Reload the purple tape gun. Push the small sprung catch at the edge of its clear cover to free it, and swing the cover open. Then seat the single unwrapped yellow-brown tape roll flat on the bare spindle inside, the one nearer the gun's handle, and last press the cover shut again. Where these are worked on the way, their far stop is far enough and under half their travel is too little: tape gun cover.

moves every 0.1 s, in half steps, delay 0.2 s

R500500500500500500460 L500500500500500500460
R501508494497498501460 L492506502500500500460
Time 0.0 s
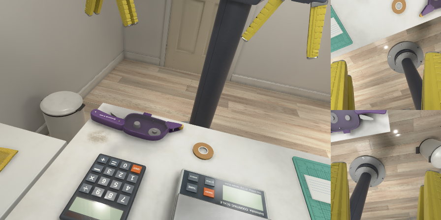C538 R466548410500600500413500550110e437495491 L569539365500600500413500550110e654493371

R503520480494494501460 L479516508500498500460
R505542461492486502460 L457532516497496501500
R506560440486480503460 L436548524497494501500
R509576428482476506460 L421560529497492501460
R509580421480474506460 L413564531497492501460e417548501
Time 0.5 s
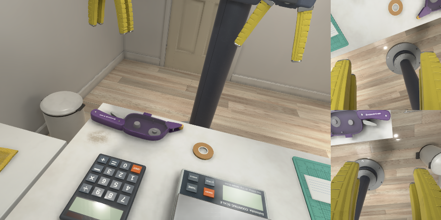C538 R467555403499600494409502542070e440502487 L561545368500600499412500547089e646496370

R512582420480474506460 L412564532496492502466
R512584420480474506460 L411566534496492502500
R510590426480474506471 L411566534496492502500
R509594433480476506500 L412564532498492503500
R507598443481478507500 L412566532497492505500e417554524
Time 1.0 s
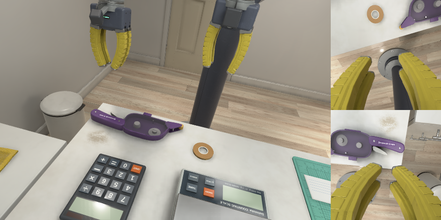C538 R470576383498598479402502520002e450522479 L538562376500600497409501541043e624507371

R507598455482480506500 L413566531495492504500e418556529
R505584465486484503500 L416572530496492502500e421556533
R502564478489490503500 L419576528496492502500e425554538
R502536485 L428584526496492502500e433558541
R500514496496498502500 L436590524496492502500e442562544
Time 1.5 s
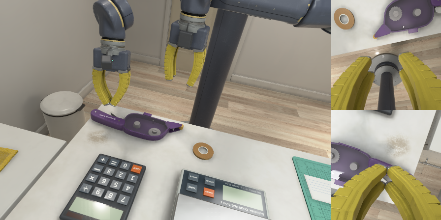C538 R471597373499595468400501505000e459534477 L518578383499600495406501535043e607517377

R501502498 L444594522496494502500
L451594519496494502500
L458578514
L470558510498496503500
L483534504
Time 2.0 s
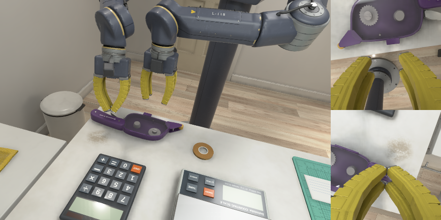C538 R471600372498594466400500504000e461537477 L502602390499600492404501529043e589534391

L494514501
hold
hold
R500502500 L501502498
R499514497 L499510497
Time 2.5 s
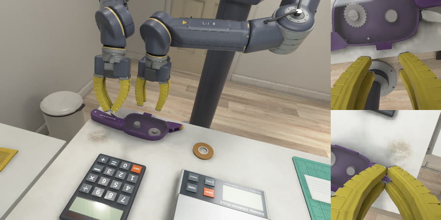C538 R471600372498594466400500504000e461537477 L500607390498600492404500528043e587536393

R499528494 L499520494
R499534494 L497526493
R499530494 L498526496
R499524497 L499524497
R501520498 L499522497
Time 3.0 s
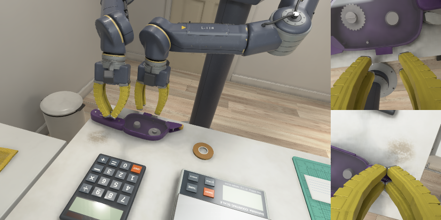C538 R471606371499594466400500504000e463539476 L500611389498600492404500528043e586538394

R499518502 L499518494
R500516500 L497510493
R502516501
hold
hold
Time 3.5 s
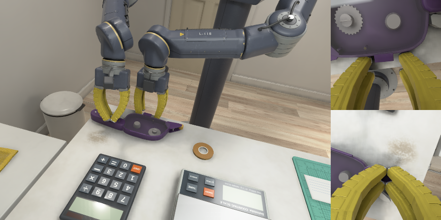C538 R471609370498594466400500504000e465540475 L499615388498600492404500528043e585540396

L500502500500500500478
hold
hold
L498500499
hold
hold
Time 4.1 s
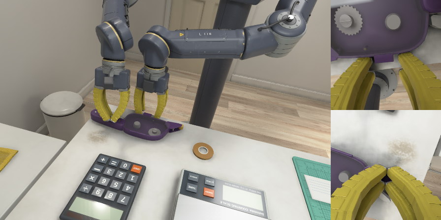C538 R471609370498594466400500504000e465540475 L499615388498600492404500528032e585541396

hold
hold
L498496499
L498492499
L498488499
L500488500
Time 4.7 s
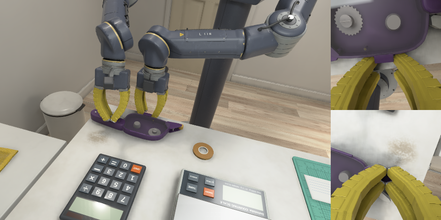C538 R471609370498594466400500504000e465540475 L499615388498600492404500528024e586540396

L500490500
hold
hold
hold
R500500504 L498486496
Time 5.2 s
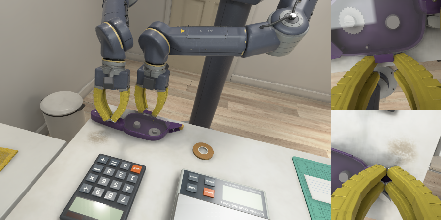C538 R471609370498594466400500504000e465540475 L499612388497600492404500528023e586539395

R500482507 L497472493
R501450510 L497462489
R500422514 L499466490500500500511
R494412532 L498478492
R490418550501500498540 L499492497
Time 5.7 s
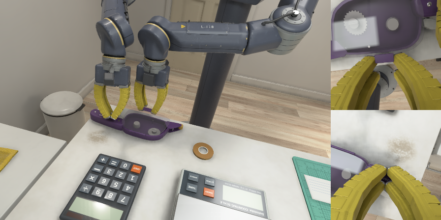C538 R471602372498594466400499504000e460537478 L499607387497600492404500528023e586536393

R481438573501500498540 L500500500
R476456589503500499540
R473468596503500499540 L498504499494500501500
R473468596501500498540 L499508497488500504500
R472470598501500498540 L500514496478500505500
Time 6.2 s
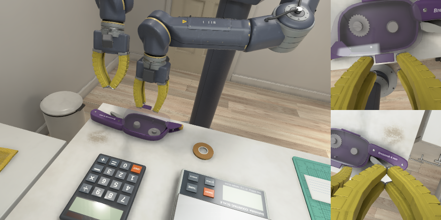C538 R467586388498594466400499504007e445532494 L499605386497600491404500528036e586535393

R471470600501500498540 L500518493472500507500
R474470599501500498540 L497520493469500509500
R474470599503498499540 L497518493469500509500
R474470599503498499540 L497512493471500508500
R472470598500500500529 L496504491474500508500
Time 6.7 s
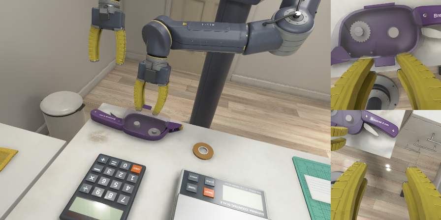C538 R461578413498594465400500504074e434526517 L498609384492595471404500528036e588539394

R473472594 L496490488477500507500
R475474586 L496482483480500506500
R482480567 L494476482480500506500
R489486545 L494478482481500505500
R495494520503500499500 L495480485482500506500
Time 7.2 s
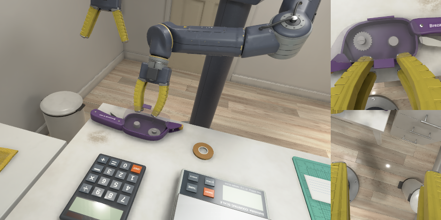C538 R454571436498594465400499504110e428519540 L497608381486586452404500528036e589540394

R497498508 L496482483485500505500
L495480481491500504500
R500500500 L492476474494500501500
L489474458e493472489
L485476441
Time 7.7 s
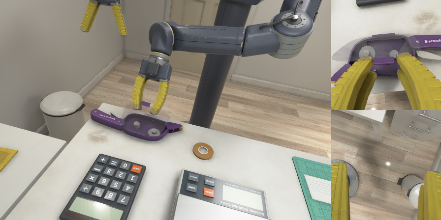C538 R453570440498594466400499504110e427517542 L496602377483579441404499528036e589539393

L480486429
L481500432
L484512443
L487516459
L492514479
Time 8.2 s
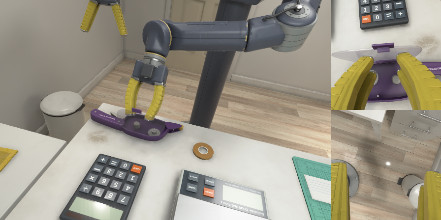C538 R453570440498594466400499504110e427517542 L492599361483579441404500527036e586534392

hold
hold
hold
L512498512
L524494526e523498486
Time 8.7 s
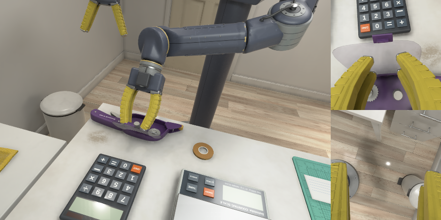C538 R453570440498594466400499504110e427517542 L490601358483579441404500528036e584534393

L542490547
L556488554503500499540
L580492542507500497540
L595494514512500496540e584494463
L600500482518500494540
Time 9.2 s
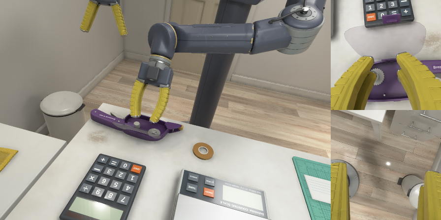C538 R453570440498594466400500504110e427517542 L500599367482579442404499528036e596536388

L598502459521502492540
L595508448521502492531
L593514449518500494500
L588528453512500496500e579492486
L577536458
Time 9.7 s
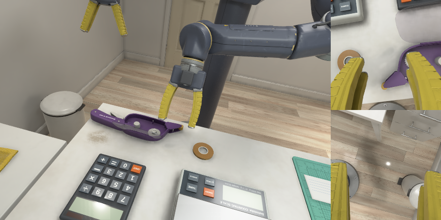C538 R453570440498594466400500504110e427517542 L525600360486588454404500529078e620532380

L558534467503500499500
L539524479
L519510488
hold
L500500500
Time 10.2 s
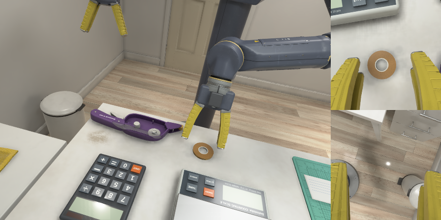C538 R453570440498594466400500504110e427517542 L540607352487590458404500529079e631533379

hold
L501502498
L500510493
L500520488
L500526486
L500526486
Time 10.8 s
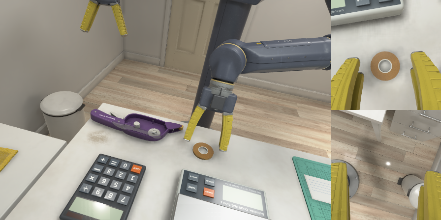C538 R453570440498594466400500504110e427517542 L541608351487590458404500529079e632533379

L499522490
L499518494
L499514497
L498514499
hold
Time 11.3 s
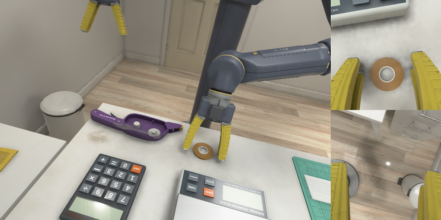C538 R453570440498594466400499504110e427517542 L540614348487590458404500529079e630536381

hold
L500508500500500500490
L500508500500500500490
L500508500500500500490
hold
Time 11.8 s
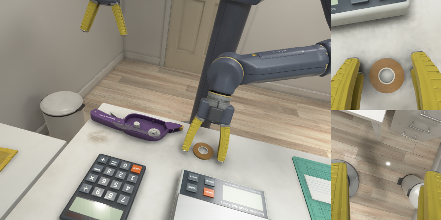C538 R453570440498594466400499504110e427517542 L540615348487590458404500529080e630537381

hold
L502508501500500500490
L503508499500500500490
L503508499500500500490
L502508501500500500490
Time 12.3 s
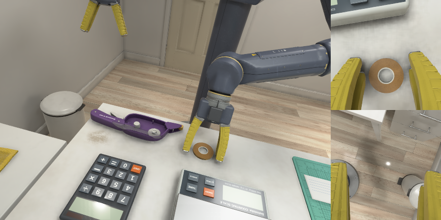C538 R453570440498594466400500504110e427517542 L540615348487590458404500529073e630537381

L500510500500500500490
hold
hold
L503510499500500500496
hold
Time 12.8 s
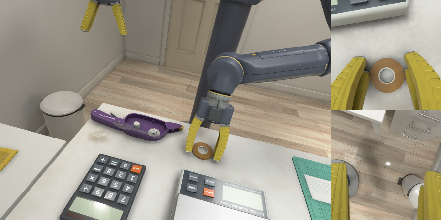C538 R453570440498594466400500504110e427517542 L540614348487590458404500529060e630537381

hold
L500492504
L494474510
L478442520499500502500e491472488
L465424530501500503500e482464484
